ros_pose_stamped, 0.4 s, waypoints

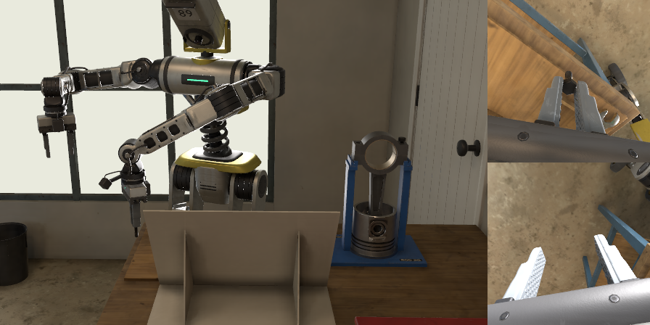R 340 -380 212, 0 1 -100, -72 69 0, 60. L 449 -40 74, 0 0 -100, -69 -72 0, 16. Base. Camera 1749 834 737, -88 -36 -30, -38 92 0
right_pose: {position: {x: 0.3401, y: -0.3800, z: 0.2121}, orientation: {x: -0.393, y: 0.920, z: 0.003, w: 0.001}}
right_gripper: {position: 0.0599}
left_pose: {position: {x: 0.4486, y: -0.0396, z: 0.0744}, orientation: {x: -0.928, y: 0.373, z: -0.002, w: 0.001}}
left_gripper: {position: 0.0157}
base: {forward: 0.0000, left: 0.0000, turn_left: 0.000}

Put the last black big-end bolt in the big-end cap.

right_pose: {position: {x: 0.3400, y: -0.3799, z: 0.2123}, orientation: {x: -0.393, y: 0.920, z: 0.003, w: 0.001}}
left_pose: {position: {x: 0.4611, y: 0.0182, z: 0.1525}, orientation: {x: -0.981, y: 0.192, z: 0.021, w: 0.005}}
left_gripper: {position: 0.0000}
base: {forward: 0.0000, left: 0.0001, turn_left: 0.000}
